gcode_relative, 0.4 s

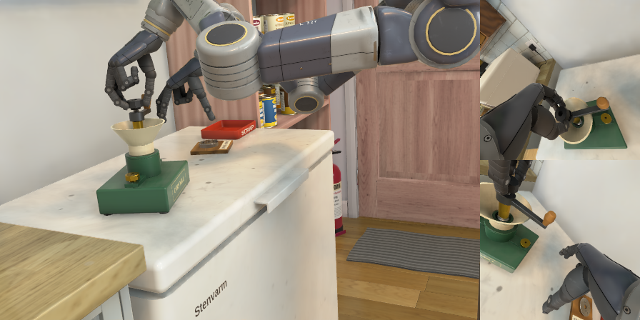R 573 -150 985, 0 0 -100, 100 0 0, 96, tips 15 -12 123, 24 105 124, 6 106 125, -10 40 66, -21 39 60. L 624 26 1057, 0 0 -100, -94 -34 0, 25, tips 15 -26 124, 24 -66 125, 5 -66 125, -10 -40 59, -21 -40 54. Base. Camera 240 1001 1208, 18 -95 -27, -98 -16 -8

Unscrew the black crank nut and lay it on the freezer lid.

T2 G91 G1 X0.0 Y0.0 Z0.0 A0.0 B0.0 C0.0 S30.1
T2 M100 (thumb) -1.4 23.4 6.7
T2 M100 (index) 1.8 -13.8 3.1
T2 M100 (middle) 0.1 -13.4 4.1
T2 M100 (ring) 0.1 0.6 2.6
T2 M100 (little) -0.4 -0.1 1.3
